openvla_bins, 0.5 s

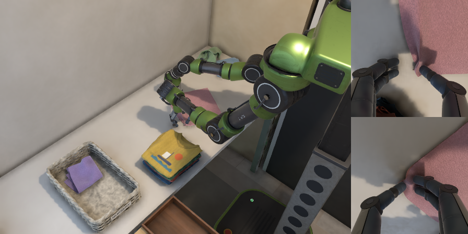R -17 -115 1802, -2 71 70, 95 23 -21, 13, tips 0 -15 145, 12 15 146, -12 16 146. L 31 27 1664, 0 70 72, 98 -12 12, 37, tips 0 27 145, 12 -27 147, -12 -27 147. Base. Camera 2050, 1 -70 -72

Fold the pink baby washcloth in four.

129 111 111 133 122 127 65 128 122 128 128 132 128 128 132 128 128 111 110 126 121 135 77 128 130 128 128 128 128 128 128 128 128 128 128
